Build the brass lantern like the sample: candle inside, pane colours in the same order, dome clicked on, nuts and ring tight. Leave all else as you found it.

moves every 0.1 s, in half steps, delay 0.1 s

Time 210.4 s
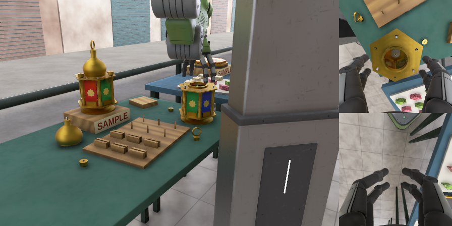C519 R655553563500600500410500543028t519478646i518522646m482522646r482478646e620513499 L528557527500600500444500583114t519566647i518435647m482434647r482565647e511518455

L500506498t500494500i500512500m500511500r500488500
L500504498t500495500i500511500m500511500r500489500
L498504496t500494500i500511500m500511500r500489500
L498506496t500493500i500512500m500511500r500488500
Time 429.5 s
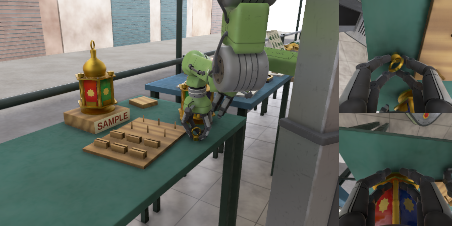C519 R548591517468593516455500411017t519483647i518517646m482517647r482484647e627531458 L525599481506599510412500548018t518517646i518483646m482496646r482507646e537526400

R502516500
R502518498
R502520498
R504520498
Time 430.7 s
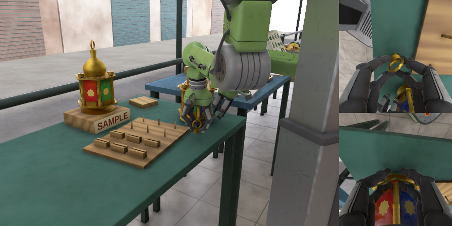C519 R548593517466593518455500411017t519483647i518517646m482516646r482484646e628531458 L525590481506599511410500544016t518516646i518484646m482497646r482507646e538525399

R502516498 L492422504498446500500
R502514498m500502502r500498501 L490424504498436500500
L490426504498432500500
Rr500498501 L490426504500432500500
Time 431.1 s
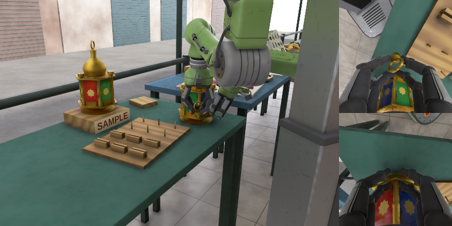C519 R547593517467593517455500411017t519483647i518517646m482516647r482484647e628531458 L524573481501599512400500506016t518516646i518484646m482497646r482507646e537523398

L490426502500432500500
Rm500503502 L490426500498434500500
L492426498498434498500
L492428500498432498500
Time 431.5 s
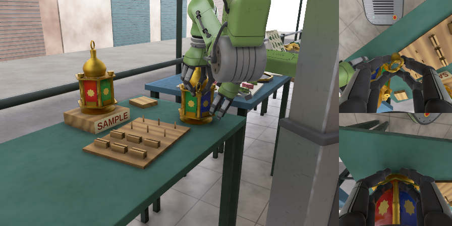C519 R547593517467593517455500411017t519483647i518517646m482515647r482484647e628531458 L522557481495599512410500457016t518516646i518484646m482497646r482507646e536521401

Rm500504502 L492428502498432500500
Re498502502 L494430510498432500500e492452530
Re498504502 L496436524498434500500e492440536
Re498506502 L498450540498434500500e492440548
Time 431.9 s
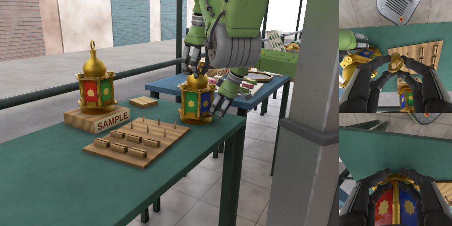C519 R547593517467593517455500411017t519483647i518517646m482515647r482484647e628531458 L520542481491599508442501419016t518516646i518484646m482497646r482507646e535514407

Rm500505502e498506502 L500466556500432500500e492452562
Re500504502 L502480564500432500500e492468570
Re500502502 L504488566500434500500e494474572
Rm500505502 L506494568500434500500e496476572
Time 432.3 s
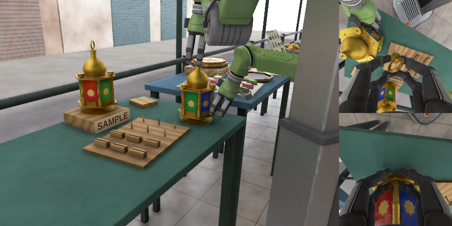C519 R547593517467593517455500411017t519483647i518517646m482516646r482484647e628532458 L520536492488599501488500401016t518516646i518484646m482497646r482507646e533504419

Re496496504 L508494568502434500500e496476572
Rm500505502r500497501e496502502 L508494568502434500500e498478572
L508496568502432500500e498480574
Rm500506502e498500502 L508494568502432500500e498480574
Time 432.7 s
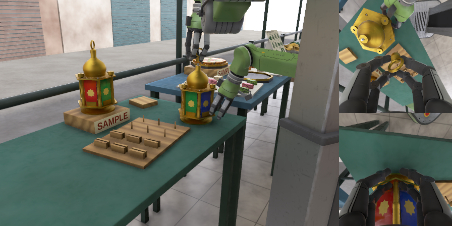C519 R547593517467593517455500411017t519483647i518517646m482516646r482484646e628531458 L522535506489599495537499407016t518516646i518484646m482497646r482507646e532498435

Rr500497502e498502502 L510494568502434500500e498480572
L510500564502446500500e498490568
L508508558502468500500e500502558
L504514542502486500500
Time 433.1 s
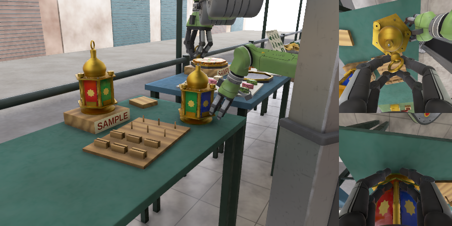C519 R548593518467593517455500411017t519483647i518517646m482517646r482485646e628532458 L524535520491599490573500431016t518516646i518484646m482497646r482507646e532494450

R502514496r500496502 L500520520
Rr500495502 L500520506
L498514500
L498506500502500498500
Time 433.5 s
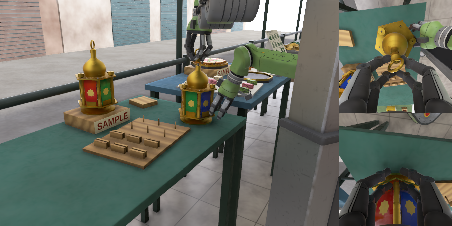C519 R548593518467593517455500411017t519483647i518517646m482517646r482485646e628533458 L525538524492599490575500434016t518516646i518484646m482497646r482507646e532497456

Rr500494502
Rm500505503
L500500498
hold
Rr500494502 L500500500
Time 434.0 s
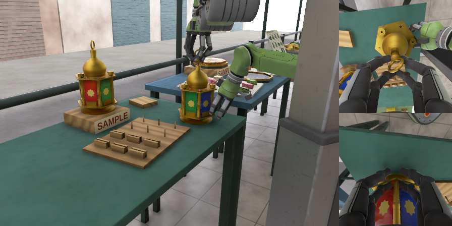C519 R548593517467593517455500411017t519483647i518517646m482516646r482484646e628533458 L525539524493599491575500434016t518516646i518484646m482497646r482507646e531498455

hold
hold
Rr500494502
Rm500507503
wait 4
L498500502
hold
Rm500508503r500493502
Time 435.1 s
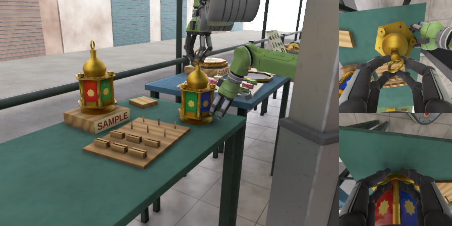C519 R548593517467593517455500411017t519483647i518517646m482516646r482484646e628533458 L525539524493599491575500434016t518516646i518484646m482497646r482507646e531498456

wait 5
Rm500509503 L498502500
hold
L498504502
L498508502i499522490
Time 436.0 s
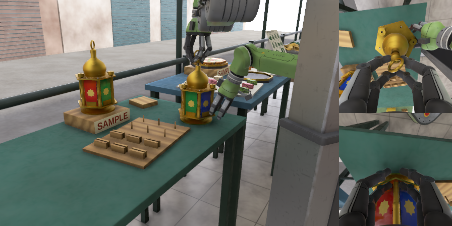C519 R548593517467593517455500411017t519483647i518517646m482516646r482483646e628533458 L525540524493599491575500434016t518516646i518484646m482497646r482507646e531498456

L498512500i499522490
Rm500509503 L498510500i499522490
L500510498i499522490
L500506500i499522490
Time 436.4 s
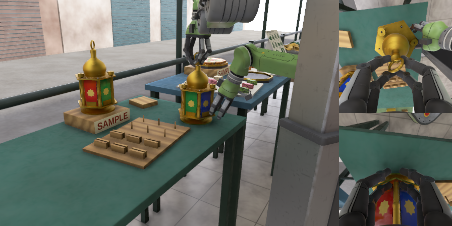C519 R548593517467593517455500411017t519483647i518517646m482516646r482483646e628533458 L524542524493599491575500434016t518516646i518484646m482497646r482507646e531500456

Rm500509503r500494503 Li499522490
L498500500i499522490
Li499522490
Rm500509503 Li499522490
R502514496 Li498522490
Rr500493502 Li498522490
Li498522490
L498500500500506500500i498522490
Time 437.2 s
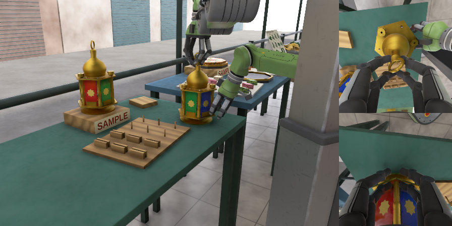C519 R548593518467593517455501411017t519483647i518517646m482517647r482484647e628533458 L524542524493599491575500434016t518516646i518484645m482497646r482507646e531500456

L496500502500530500500i498522490
Rr500493502 L494500506500560500500i498522490
L492500510500588500500i498522490
L492500512502606500500i498522490
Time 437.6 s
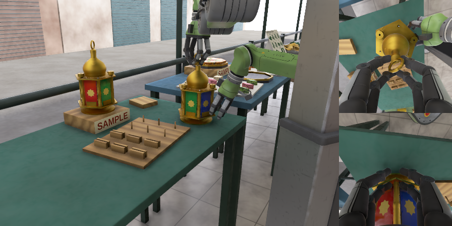C519 R548593518467593517455500411017t519483647i518517646m482517647r482484647e628533458 L524542525491599493559500419016t518516646i518484645m482497646r482507646e531500455

L496500514502614500500i498522490
Re500500502 L498500514502616502500i498522490e500490484
L502500514500616500500i498522490
L506500512500616500500i498522490
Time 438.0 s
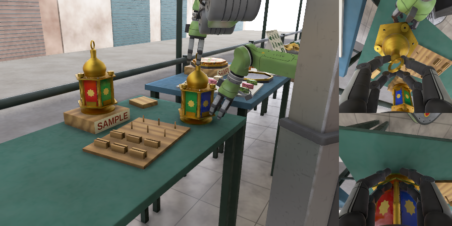C519 R548593518467593517455500411017t519483647i518517646m482517647r482484647e628533458 L523542529488599502482500402015t518516646i518484645m482497646r482507646e532499453

L508500510502616500500i498522490
L510500508502616500500i498522490
L512500506500616500500i498522490
Re498502502 L514500502500616500500i498522490e496506500
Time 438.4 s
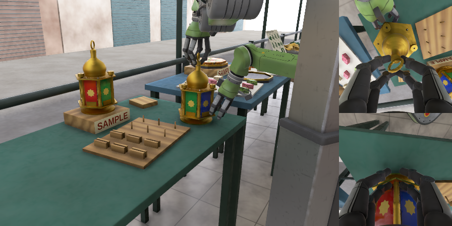C519 R548593518467593517455500411017t519483647i518517646m482517647r482484647e628533458 L525542532494599510414500449016t518516646i518484646m482497646r482507646e531498450

Rr500493502 L514500500500614500500i498522490e496508500
L512498496500614500500i498522490e496504502
L512498492500616500500i498522490e496500504
Rr500493502 L512500490500616500500i498522490e496498508
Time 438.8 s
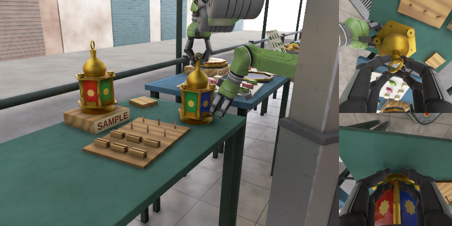C519 R548593518467593517455500411017t519483647i518517646m482517647r482483647e628533458 L529542532503599511405500531016t518516646i518484646m482497646r482507646e531498450

L508498488500616500500i498522490e496494510
L506498486500616500500i498522490e496492510
Re498500502 L504498484500616500500i498522490e498486508
L500498484500616500500i498522490e498486510
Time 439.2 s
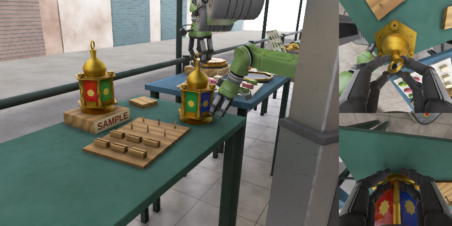C519 R548593518467593517455500411017t519483647i518517646m482517647r482483647e628532458 L531542529510599505460500592016t518516646i518484646m482497646r482507646e530498452

Re498502502 L496498484500616500500i498522490e498486510
L494498484500616500500i498522490e500484508
Re498498502 L490498484502616500500i498522490e500484508
Rr500494502e498502502 L488498486502618500500i498522490e502486506
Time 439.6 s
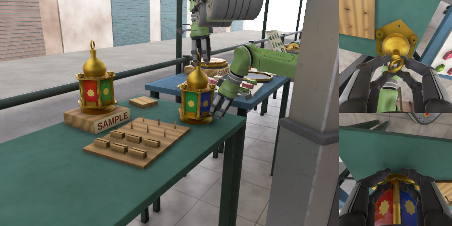C519 R548593518467593517455500411017t519483647i518517646m482517647r482483647e628532458 L531542526510599495543500590016t518516646i518484646m482497646r482507646e530495454

L486498490500618500500i498522491e502490506
L484498492500612500500i498522491e502492506
Re498500502 L486498496500594500500i498522491e502490502
Rm500508503 L488498498500572500500i498522490
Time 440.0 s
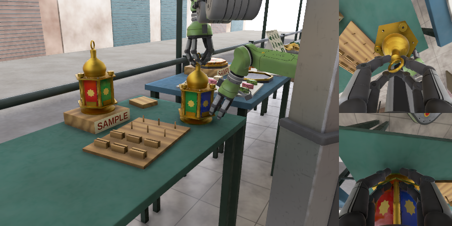C519 R548593518467593517455500411017t519483647i518517646m482517647r482483647e628532458 L529542523504599489596500528016t518516646i518484646m482497646r482507646e531492455

Rr500495502 L492498498500540500500i498522490
Li498521490
Li498521491
Li498521491
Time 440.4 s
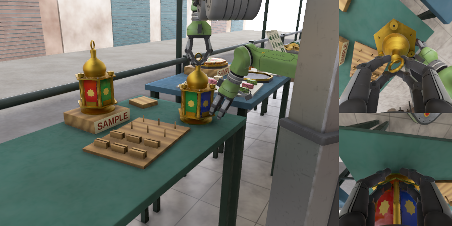C519 R548593518467593517455500411017t519483647i518517646m482517647r482483647e628532458 L527542523499599488600500494016t518516646i518484646m482497646r482507646e531491455

Lt500488495i498515494m500517491r500483492
Lt500497499i500505499m500505498r500495498
Lt500501500i500499500m500499500r500501500
L500496500t500501500i500499500m500499500r500501500
Rr500496502 Lt500501500i500498500m500498500r500502500
L500496498t500501499i500498499m500498499r500502499e500506500
L500496500502500500500t500506500i500494500m500492500r500508500e500508500
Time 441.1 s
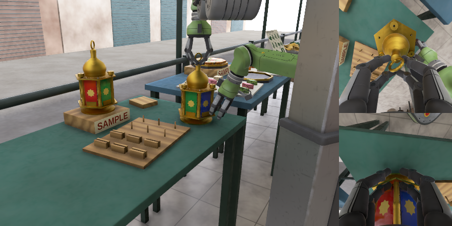C519 R548593518467593517455500411017t519483647i518517646m482517647r482483647e628532458 L527542523499599488600500495021t518519647i518482646m482495647r482509646e531490455

Re498504502 L500496508504496500500t500510500i500491500m500484500r500514500e500510504
L500492516508492500500t500508501m500483501r500513501
L500488520510488500500t500503500i500497500m500487500
Rr500496502 L500482516512486500500t500498500r500504500
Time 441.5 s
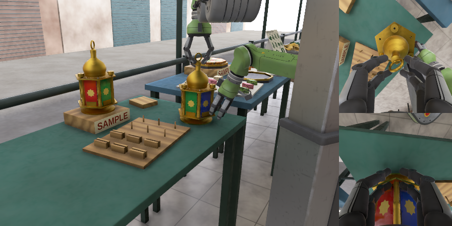C519 R548593518467593517455500411017t519483647i518517646m482517647r482483647e628533458 L527541525500600491600500498037t518528647i518475646m482482647r482521646e531492455

L500474508512484500500t500497500r500502500
L500474502510486500500
Rr500496502 L498484498506492500500
hold
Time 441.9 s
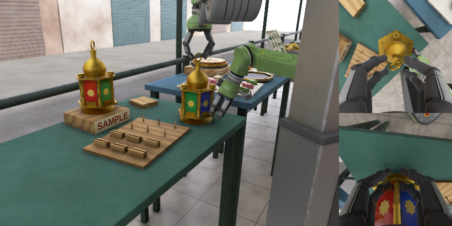C519 R548593518467593517455500411017t519483647i518517646m482517647r482483647e628533458 L527536528500600499600500508035t518525647i518474646m482475646r482524646e531493454

hold
L500498500t500499500
L500492500t500494500i500505500m500506500r500494500
L500484500500498500500t500490500i500511500m500510500r500490500
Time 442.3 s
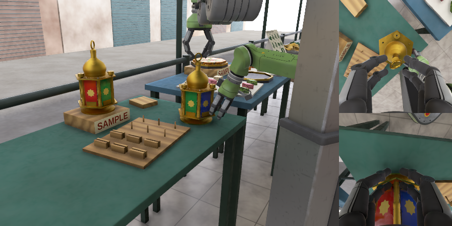C519 R548593518467593517455500411017t519483647i518517646m482517647r482483647e628533458 L527535528500600500600500509034t518525647i518474646m482475646r482525646e531493454

Rm500507502 L500484500500484500500t500497499i500504499m500504499r500495499
Rr500497501 L500490500500464500500t500492497i500512496m500512496r500487496
L500492500500432500500t500497500i500502500m500503500r500497500
L500494500498406500500
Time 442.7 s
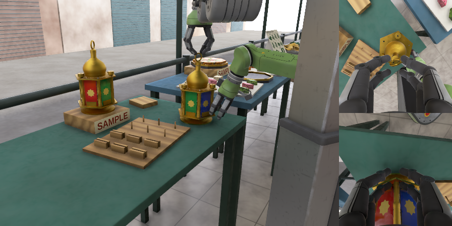C519 R548593518467593517455501411017t519483647i518517646m482517647r482483647e628533458 L527532528500600500598500522019t518518646i518482645m482483645r482516645e531492454

L500494500500394500500i500500502m500499502
L500498500500392500500t500496499i500506499m500506498r500493498
L500500500500390500500t500500501i500500501m500500501r500500501e500504504
Rm500506503 L500500500498390500500t500501501i500500501m500499501r500501501e500496502
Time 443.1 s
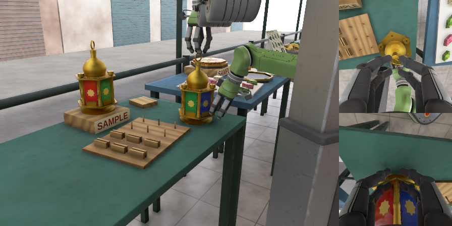C519 R548593518467593517455500411017t519483647i518517646m482517646r482483647e628533458 L527531528500600500558500582012t518514646i518485646m482486646r482513646e531495456

L500500498498392500500t500502501e500498502
L498500498500392500500m500499500e500500500
L498500498500390500500r500501500e500498500
L500500498500390500500e500498500
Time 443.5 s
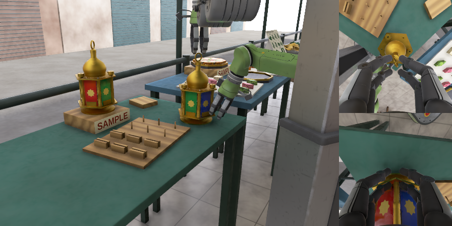C519 R548593518467593517455500411017t519483647i518517646m482517647r482483647e628533458 L527531528500600500481500598013t518515647i518485647m482486647r482514647e531495456

L500500500500390500500e500500502
L500500500500392500500e500498502
L498500500500392500500e500498502
Rr500498502 L498500500500390500500e500500502
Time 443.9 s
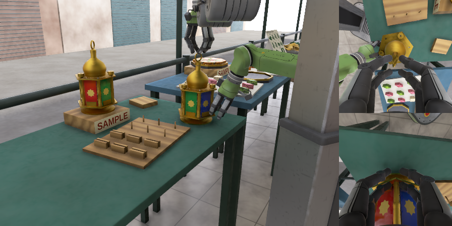C519 R548593518467593517455500411017t519483647i518517646m482517647r482483647e628532458 L527531528500600500416500555013t518515647i518485647m482486646r482514647e531495456

L500500498500390500500e500500502
L500502498500396498500e500500502
Rr500498501 L500508500500420498500e500504500
L498516500500446500500e500506500
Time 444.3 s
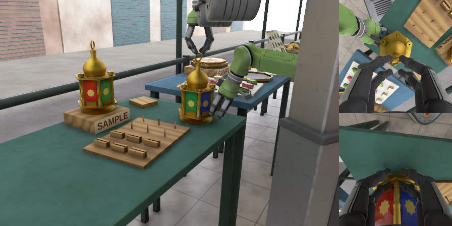C519 R548593518467593517455500411017t519483647i518517646m482517647r482483647e628532458 L527531528500600500402500479013t518515647i518485647m482486646r482514647e531495455

L498522498500472500500e500508496
Rm500506502 L500524498500492500500e500508494
L500518500500510500500
L500510500500524500500
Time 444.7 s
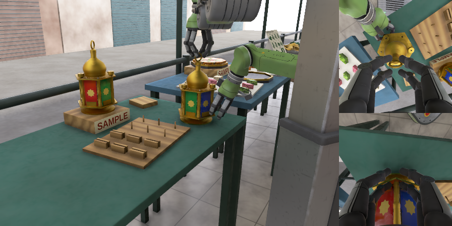C519 R548593518467593517455500411017t519483647i518517646m482517647r482483647e628533458 L527536528500600500411500455013t518515647i518485647m482486646r482514647e531497455

L498504500500544500500
Rm500505502 L500502498500562500500
L498500498500584500500
L500500498500602500500
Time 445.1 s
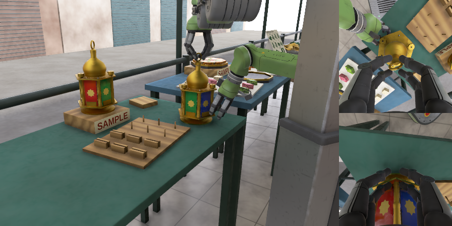C519 R548593518467593517455500411017t519483647i518517646m482517647r482483647e628533458 L527537528500600500401500484013t518515647i518485647m482486646r482514647e531496454

L498500500502610500500e500492496
L500500500502610500500e500500498
L500500500500610500500e500502500
L500500500500612500500e500500500
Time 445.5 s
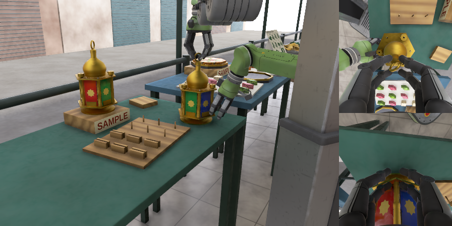C519 R548593518467593517455501411017t519483647i518517646m482517647r482483647e628533458 L527537528500600500418500557013t518514647i518485647m482486646r482514647e531494453

L500500500500612500500e500500498
L498500500500612500500e500502498
L500500500500612500500e500502500
Rr500499500 L500500500500612500500m500499501e500500498
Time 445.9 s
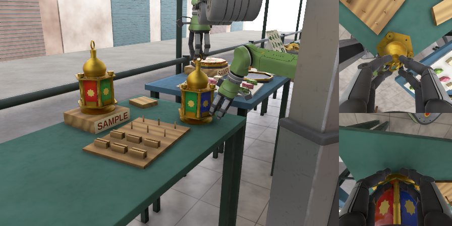C519 R548593518467593517455501411017t519483647i518517646m482517647r482483647e628533458 L527537528500600500486500599013t518514647i518485647m482486646r482514647e531494454

L498500498500612500500e500500496
L498500498500612500500e500502498
Rm500505502 L498500500502612498500t500501499e500502498
Rr500499501 L500500500502612498500m500499500e500500498
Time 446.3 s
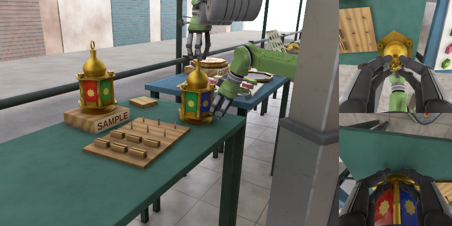C519 R548593518467593517455500411017t519483647i518517646m482517646r482483646e628533458 L527537528499600500563501578013t518514647i518485647m482486647r482514647e531494453

L498500500500612500500e500500498
L498500500500610500500
Rr500500501 L500500500500594500500t500499501m500499500e500494496
Rm500505503 L500500500502572500500
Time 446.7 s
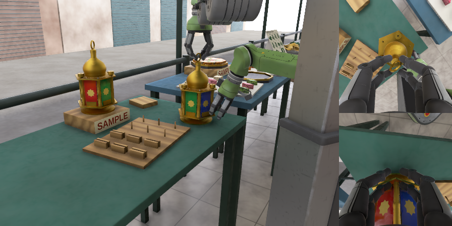C519 R548593518467593517455500411017t519483647i518517646m482517646r482483646e628533458 L527537528500600500600500508014t518515646i518485647m482486647r482514647e531493453

Re498500502 L500500500500542500500e500504500
hold
hold
Rm500505502
